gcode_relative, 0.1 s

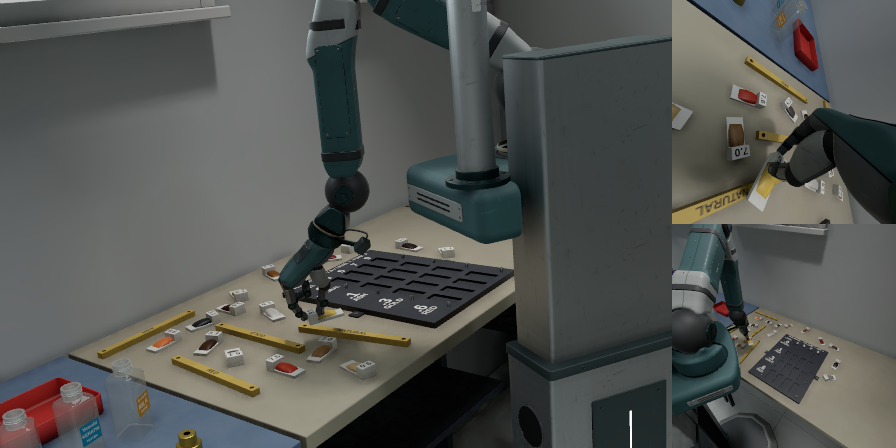R 265 346 62, 21 -17 -96, 15 98 -14, 5, tips 15 32 124, 15 61 126, 7 44 64. Base. Camera -1019 707 582, 92 -30 -26, -34 -93 -11

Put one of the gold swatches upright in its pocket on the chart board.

G91 G1 X20.3 Y-18.6 Z0.7 A-0.2 B0.1 C-3.7 S0.0
